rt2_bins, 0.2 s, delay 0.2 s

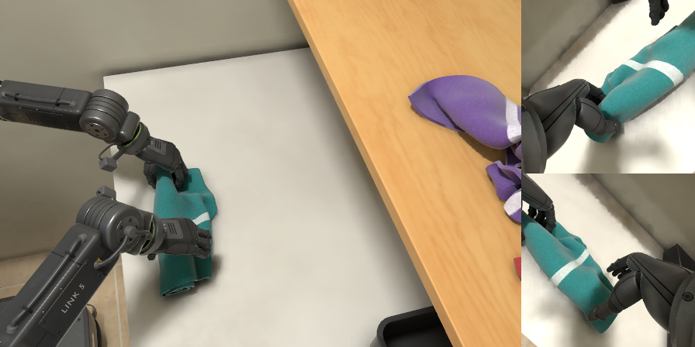R 513 -71 74, -8 8 -99, 98 16 -7, 74, tips 13 -4 105, 18 83 106, 3 83 105, -10 84 102, -23 81 89. L 512 102 27, -8 -8 -99, -98 16 7, 24, tips 13 -21 105, 17 -58 105, 3 -57 105, -11 -52 102, -23 -53 92. Base. Camera 529 -493 851, 17 57 -81, 97 -25 4

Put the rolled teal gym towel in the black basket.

0 128 128 128 128 128 128 20 128 128 128 128 128 128 128 128 128 128 128 128 128 128 128 128 128 128 128 128 128 192 128 128 128 128 128 128 128 128 128 128 128 128 128 128 128 128 128 128
